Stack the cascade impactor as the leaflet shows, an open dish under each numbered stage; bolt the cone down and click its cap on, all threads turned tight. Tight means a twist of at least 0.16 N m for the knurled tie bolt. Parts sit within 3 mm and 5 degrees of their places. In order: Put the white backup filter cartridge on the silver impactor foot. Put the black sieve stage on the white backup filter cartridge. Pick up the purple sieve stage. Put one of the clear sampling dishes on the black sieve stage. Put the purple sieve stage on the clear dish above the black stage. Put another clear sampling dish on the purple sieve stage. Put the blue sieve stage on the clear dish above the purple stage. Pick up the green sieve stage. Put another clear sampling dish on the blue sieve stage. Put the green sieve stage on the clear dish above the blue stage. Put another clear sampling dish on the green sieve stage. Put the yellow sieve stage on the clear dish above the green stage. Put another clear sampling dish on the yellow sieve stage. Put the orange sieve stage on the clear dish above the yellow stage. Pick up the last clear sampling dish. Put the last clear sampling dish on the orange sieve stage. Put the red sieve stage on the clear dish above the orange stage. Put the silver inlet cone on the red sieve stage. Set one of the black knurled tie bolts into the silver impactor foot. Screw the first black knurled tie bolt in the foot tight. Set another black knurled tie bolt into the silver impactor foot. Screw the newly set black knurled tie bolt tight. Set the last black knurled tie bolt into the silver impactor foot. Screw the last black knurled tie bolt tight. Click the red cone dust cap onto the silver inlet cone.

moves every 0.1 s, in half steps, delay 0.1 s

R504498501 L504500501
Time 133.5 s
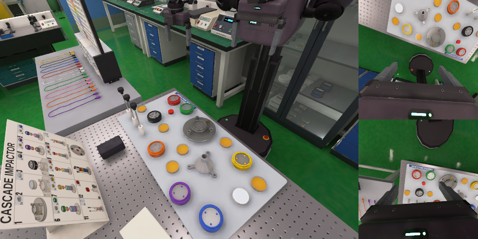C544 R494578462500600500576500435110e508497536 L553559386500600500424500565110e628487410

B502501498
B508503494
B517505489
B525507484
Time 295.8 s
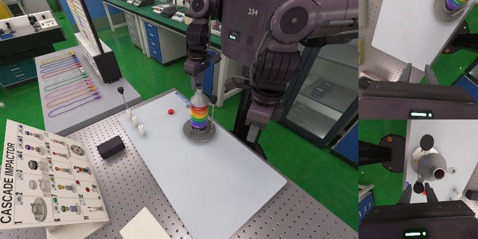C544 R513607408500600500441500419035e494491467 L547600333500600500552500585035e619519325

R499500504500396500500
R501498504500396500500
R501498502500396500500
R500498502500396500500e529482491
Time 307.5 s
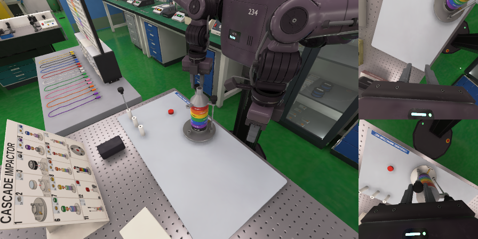C544 R512607408500600500592500460027e474515468 L547600333500600500552500585035e619519325

R501498502498500500500
hold
hold
hold
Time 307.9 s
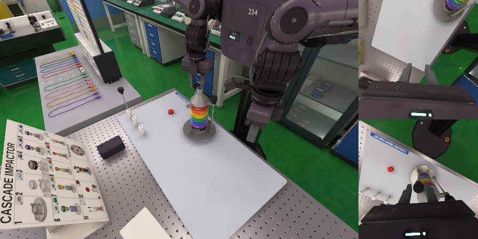C544 R512607409500600499591500459035e474515468 L547600333500600500552500585035e619519325

R501500502500454500500e507488498
R501500502500408500500
R501498504500392502500
R501498504500390502500e511480498
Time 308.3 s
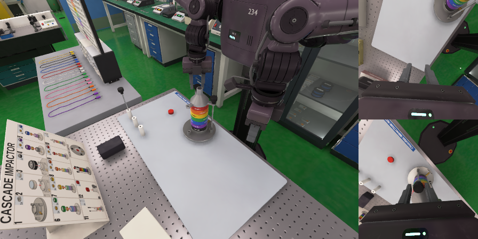C544 R512607408500600500600500501035e475513468 L547600333500600500552500585035e619519325

R500498502500388500500
R500500502502390500500
R500500502500390502500e515480497
R501498502500390500500
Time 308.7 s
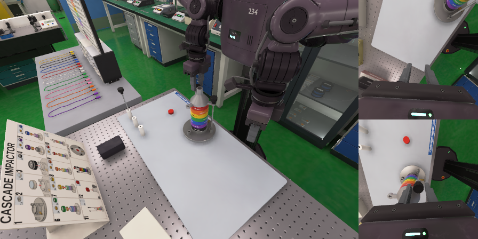C544 R512607408500600500566500575035e477509468 L547600333500600500552500585035e619519325

R501498504500390500500
R501498504500390500500e515478499
R501498502500392500500
R501498502500392500500
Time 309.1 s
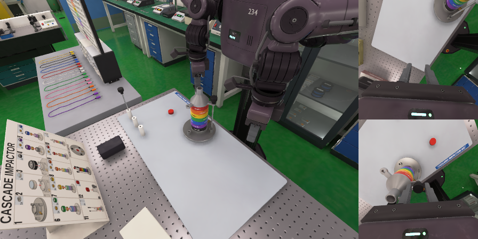C544 R512607409500600500488500599035e481504468 L547600333500600500552500585035e619519325

R501500502500390500500e516480500
R499500504500390500500
R501498504500390500500e519478498
R501498502498390500500
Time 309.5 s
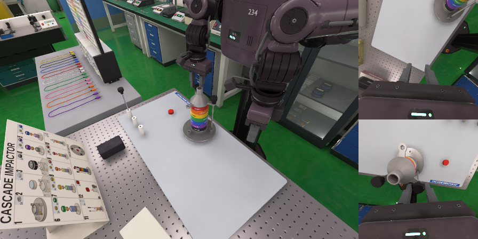C544 R512607408500600500419500558035e484500468 L547600333500600500552500585035e619519325

R500500502498390500500
R501500504500392500500e522480495
R501498504500392500500
R500498502500390500500
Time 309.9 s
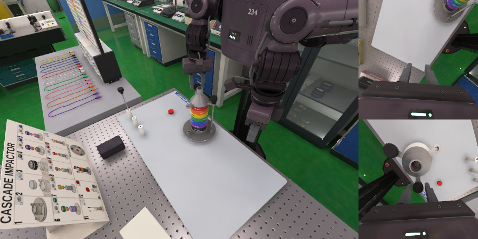C544 R512607409500600500402500479035e489495468 L547600333500600500552500585035e619519325

R500500502500390500500e524480494
R501498502500390500500
R501498502500390500500
R501500504500390500500
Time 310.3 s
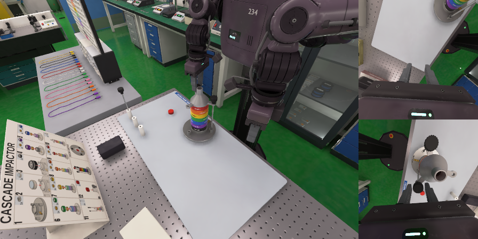C544 R513607408500600500450500413035e494491467 L547600333500600500552500585035e619519325

R499500504498390500500e528482494
R500498502500392500500
R501498502500392500500
R501498502500396500465
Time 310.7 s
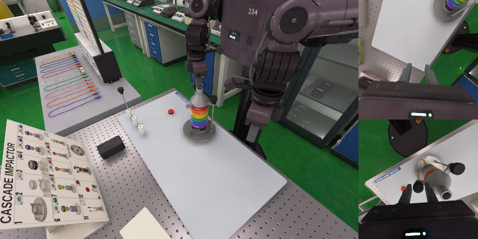C544 R512607408500600500530500405035e500486466 L547600333500600500552500585035e619519325

R499500504500428500500
R501500504500464500500
hold
hold
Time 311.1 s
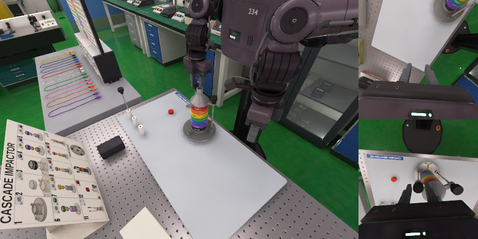C544 R512607409500600500569500428033e503484465 L547600333500600500552500585035e619519325

R500498502500500500500
hold
hold
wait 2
R500498502500546502500e492506500
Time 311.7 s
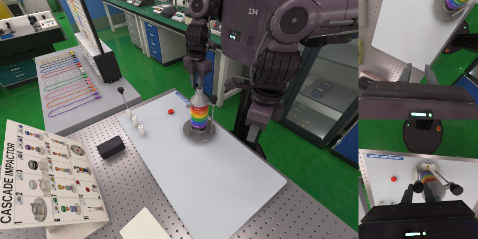C544 R512607409500600500569500428027e504484465 L547600333500600500552500585035e619519325

R500498502500592500500
R500498502498608500500e472516504
R500498502498610500500
R500498502500610500500
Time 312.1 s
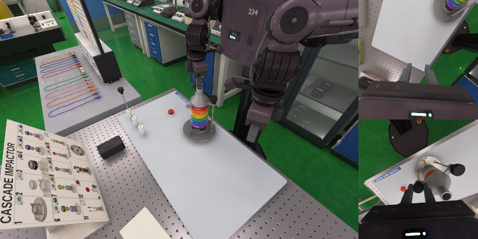C544 R512607409500600500512500401027e500487466 L547600333500600500552500585035e619519325

R500498502500610500500
R500498502498610500500e477518503
R500498502498610500500
R500498502500610502500
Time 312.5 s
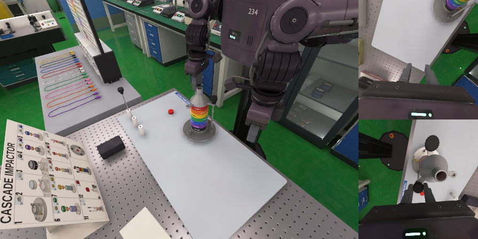C544 R512607409500600500434500425027e494491467 L547600333500600500552500585035e619519325

R500498502500610500500
R500498502498610500500e479520501
R500498502498610501500
R500498502500610500500
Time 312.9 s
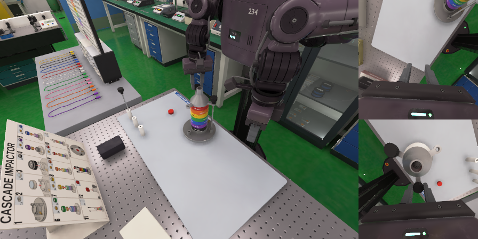C544 R512607409500600500400500498027e488495468 L547600333500600500552500585035e619519325

R500498502500610500500e484520500
R500498502498610501500
R500498502498608501500
R500498502500610500500e484520498
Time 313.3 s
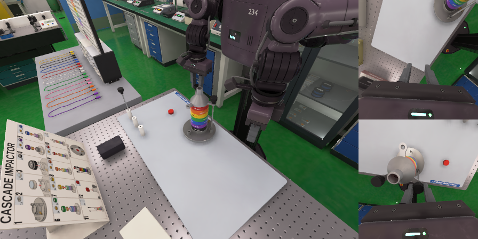C544 R512607409500600500432500573027e484500468 L547600333500600500552500585035e619519325

R500498502500610500500
R500498502500610500500
R500498502498610500500e488518499
R500498502498610500500
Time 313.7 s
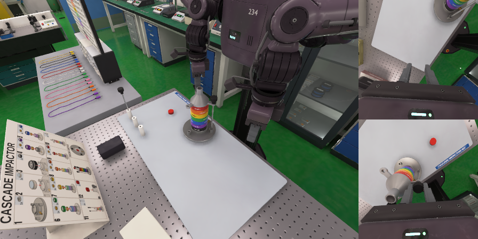C544 R512607409500600500508500600027e480505468 L547600333500600500552500585035e619519325

R500498502500610500500
R500498502500610500500e488518497
R500498502498610500500
R500498502498610500500
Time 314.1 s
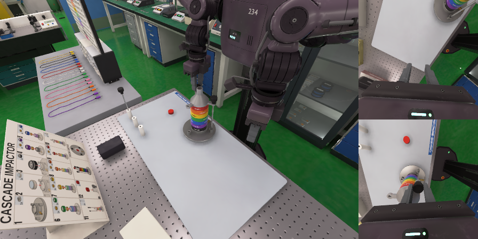C544 R512607409500600500579500561027e478509468 L547600333500600500552500585035e619519325

R500498502500610500500e492518498
R500498502500610500500
R500498502500602500510
R500498502500570500508
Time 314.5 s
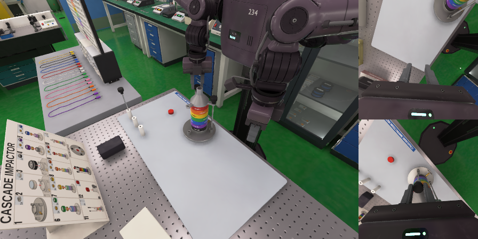C544 R512607409500600500599500483026e475513468 L547600333500600500552500585035e619519325

R500498502498536501500e500500498
R500498502498514501500
R503500505500502500500
hold
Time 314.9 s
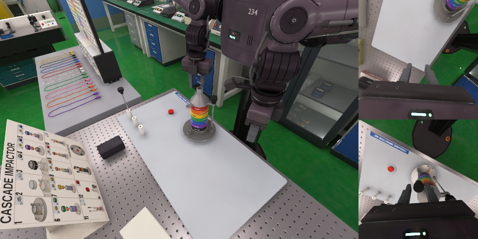C544 R512607408499600499591500458037e474515468 L547600333500600500552500585035e619519325

hold
R501498502
hold
hold
hold
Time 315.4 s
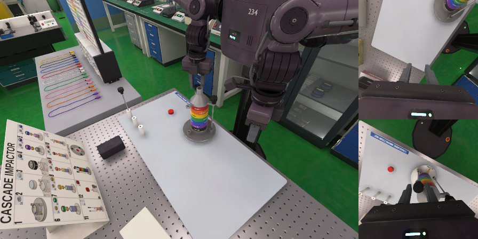C544 R512607408500600500591500459034e474515468 L547600333500600500552500585035e619519325

R501500502500454500500
R501500502500410500500
R501498504500394500500e510480500
R501498504500392500500
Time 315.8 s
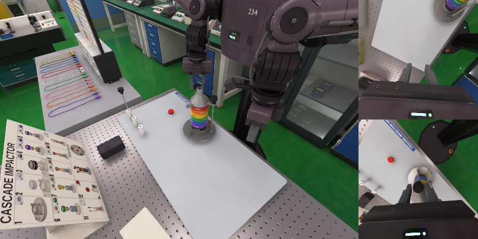C544 R512607408500600500600500501035e475514468 L547600333500600500552500585035e619519325

R501498502500390500500
R501500502500390500500e513480499
R500498502500392502500
R499498504500392502500
